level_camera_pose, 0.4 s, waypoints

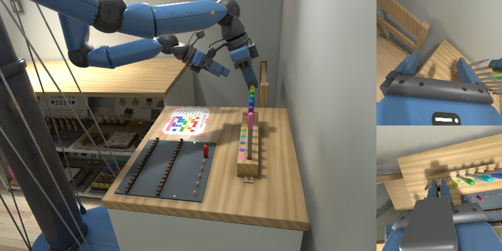R 172 305 792, 33 94 -8, -23 0 -97, 11. L 98 323 987, 84 54 -1, 18 -29 -94, 94. Base. Camera 1273, -4 48 88, 100 9 0
R543576448533594492477500403011 L524581497584554499518471406094 B500500500

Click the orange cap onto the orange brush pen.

R543581448533594492477500403000
